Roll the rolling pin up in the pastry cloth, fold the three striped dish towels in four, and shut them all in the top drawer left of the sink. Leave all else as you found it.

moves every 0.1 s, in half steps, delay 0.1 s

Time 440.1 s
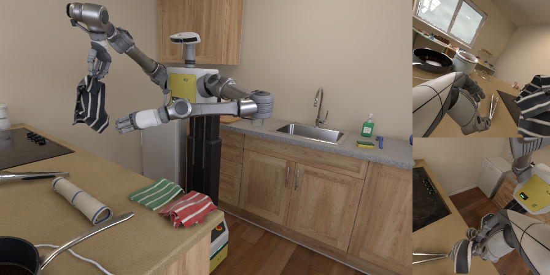C517 R381513512474591468519537591000t518545632i524560635m507560634r489556632e390472586 L423556481423540550554500584042t514478634i525420635m507420635r489419631e561535506

R502500504493530486500t500508497
R502500504495532488500t500508497
R502498504492532488500t500508497
R502500504492530488500t500508497
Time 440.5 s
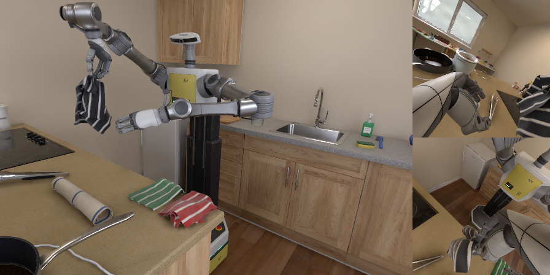C517 R382512512475592470543538582000t518545632i524560635m507560634r489556632e388474586 L423556481423540550554500584042t514478634i525420635m507420635r489419631e561535506

R502498504492530488500t500508497
R502498504492530488500t500508497
R502500504494528489500t500508497
R500500506495518493500t500507497
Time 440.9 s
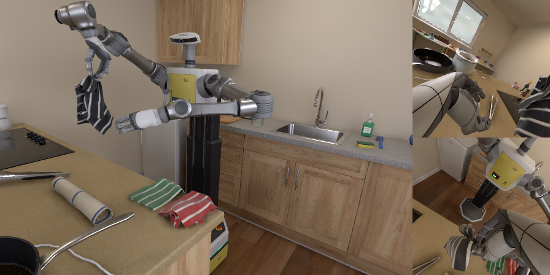C517 R382512512476593471564538567000t518545632i524560635m507560634r489556632e383475588 L423556481423540550554500584042t514478634i525420635m507420635r489419631e561535506

Rt500507497
Rt500507498
Rt500508498
Rt500508498
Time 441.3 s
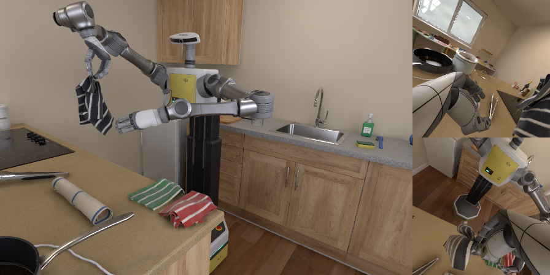C517 R382513511476593471570537561000t518545632i524560635m507560634r489556632e380475590 L423556481423540550554500584042t514478634i525420635m507420635r489419631e561535506

R500498506t500508497i499493498
R499500507t500508497r500499500
R498500509t500508497i499492498
Rt500508497m500497500
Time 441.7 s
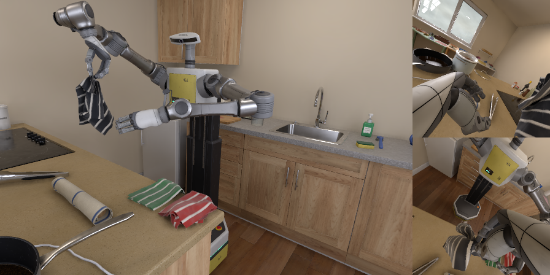C517 R383513512476593471570537561000t518545633i524560635m507560634r489556632e380475590 L423556481423540550554500584042t514478634i525420635m507420635r489419631e561535506

Rt500509497
Rt500509497i499492497r500499500
Rt501510497i499492497m499497499
Rt501510496
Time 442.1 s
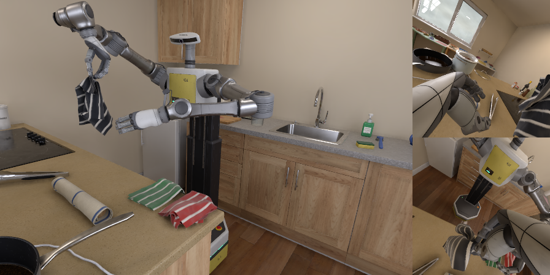C517 R382513512476593471570537561000t518544633i524560635m507559635r489555632e380475590 L423556481423540550554500584042t514478634i525420635m507420635r489419631e561535506

Rt501510496r500499500
Rt501510496i499491497
Rt501510496
Rt501510496
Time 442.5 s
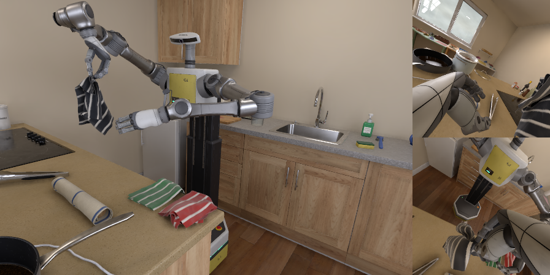C517 R382513512476593471570537561000t518544633i525559635m506558634r489554632e380475590 L423556481423540550554500584042t514478634i525420635m507420635r489419631e561535506

Rt501510496
Rt501511496
Rt501511496
Rt501511496
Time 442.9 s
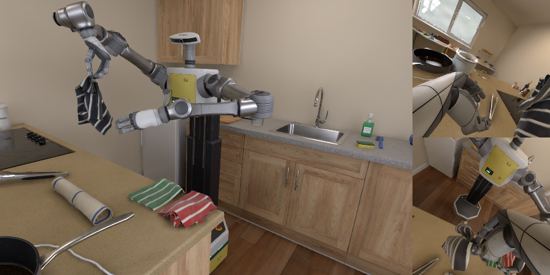C517 R382513512476593471570537561000t518544633i525559635m506558634r489554632e380475590 L423556481423540550554500584042t514478634i525420635m507420635r489419631e561535506

Rt501511496
Rt501511496
Rt501511496
Rt501510496
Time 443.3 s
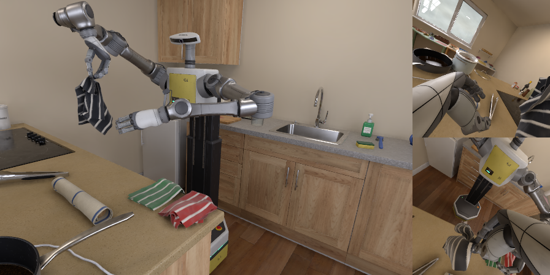C517 R382513512476593471570537561000t518544633i525559635m506558634r489554632e380475590 L423556481423540550554500584042t514478634i525420635m507420635r489419631e561535506

Rt501510496
Rt501511496
Rt501511496
Rt501511496
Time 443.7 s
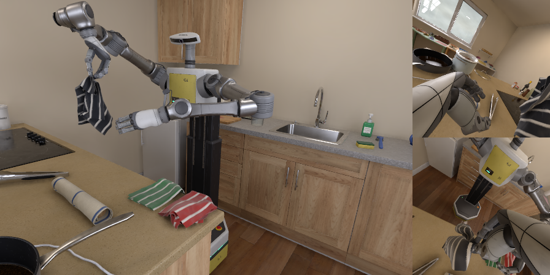C517 R382513512476593471570537561000t518544633i525559635m506558634r489554632e380475590 L423556481423540550554500584042t514478634i525420635m507420635r489419631e561535506

Rt501511496
Rt501511496
Rt501511496
Rt501511496
Rt501511496
Rt501511496
Rt501511496
Rt501511496
Rt501511496
Rt501511496 L495496509
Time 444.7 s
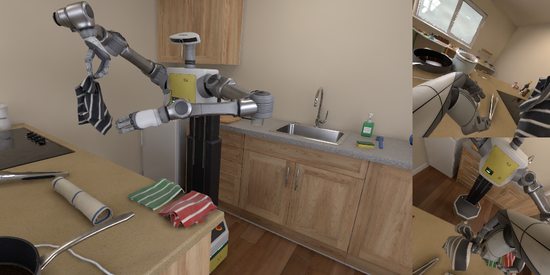C517 R382513512476593471570537561000t518544633i525559635m506558634r489554632e380475590 L423556481423540550554500584042t514478634i525420635m507420635r489419631e561535506

Rt501511496 L478492529503494505500
Rt501511496 L462488547506486511500
Rt501511496 L458488551507484514500
Rt501511496 L458486548505484515500
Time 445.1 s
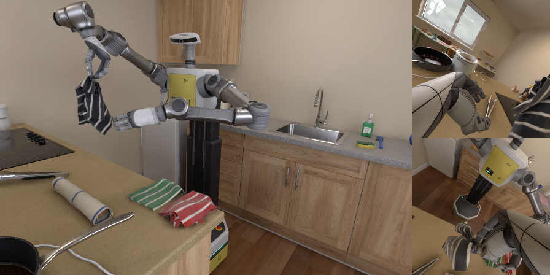C517 R382513512476593471570537561000t518544633i525559635m506558634r489554632e380475590 L418554487419536546549500587042t514478634i525420635m507420635r489419631e558547507

Rt501511496 L458486546505484515500
Rt501511496 L459490541505484515500
Rt501511496 L462492538505484515500
Rt501511496 L464494535507484514500
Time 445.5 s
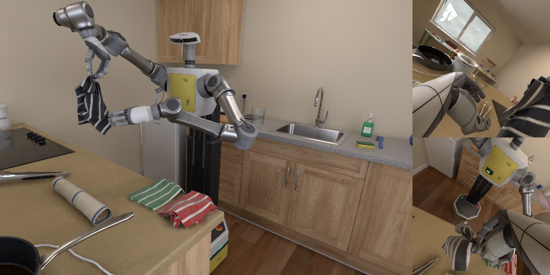C517 R382513512476593471570537561000t518544633i525559635m506558634r489554632e380475590 L409551495411525537539501592042t514478634i525420635m507420635r489419631e547572513

Rt501511496 L468496531506488511500
Rt501511496 L468498528503492508500
Rt501511496 L468498522
Rt501511496 L467498517
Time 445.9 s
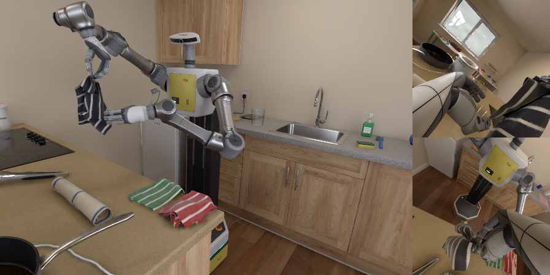C517 R382513512476593471570537561000t518544633i525559635m506558634r489554632e380475590 L402551501406518531531500595042t514478634i525420635m507420635r489419631e534587521

Rt501511496 L467498514e464502498
Rt501511496 L468498509
Rt501511496 L469498505
Rt501511496 L469498502
